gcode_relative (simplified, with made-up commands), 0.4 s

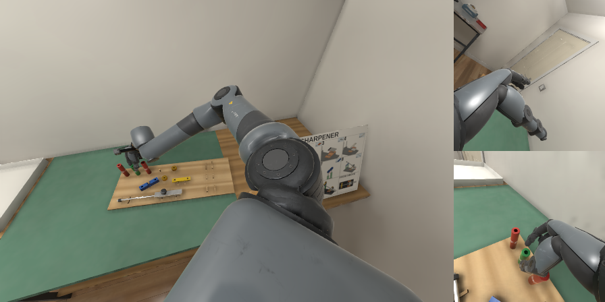R 690 -183 911, 0 35 -94, 97 -21 -8, 20, tips 17 21 123, 26 71 125, 6 44 75, -13 40 66. L 486 278 1347, 75 -67 -2, -66 -74 11, 96, tips 17 13 122, 29 -106 123, 6 -107 125, -18 -107 121. Base. Head -57 48. Camera 94 -66 1478, 37 -56 -74, -83 -55 0

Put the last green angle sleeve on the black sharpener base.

T1 G91 G1 X-0.3 Y0.5 Z-1.9 A0.0 B0.0 C0.0 S19.7
